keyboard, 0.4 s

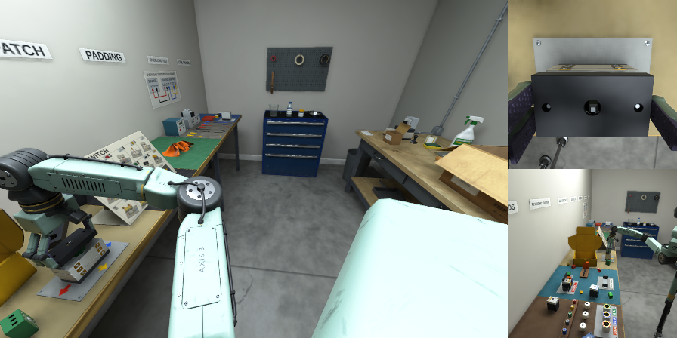R -508 418 310, -14 99 2, 12 0 99, 101. Base. Camera 526, 0 50 87, 100 0 0

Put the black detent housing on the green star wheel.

> x7
